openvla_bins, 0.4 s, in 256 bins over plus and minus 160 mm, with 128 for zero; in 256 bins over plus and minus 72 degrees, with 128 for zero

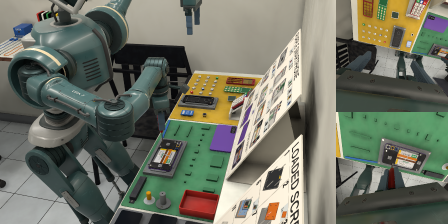R -22 43 1207, 6 86 51, 19 49 -85, 14. L 99 -331 1397, 7 86 51, -29 51 -81, 110. Base. Camera 759, -7 -86 -51

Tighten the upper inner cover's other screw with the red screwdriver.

123 132 127 124 77 97 0 128 128 128 128 128 128 255 128 128 128
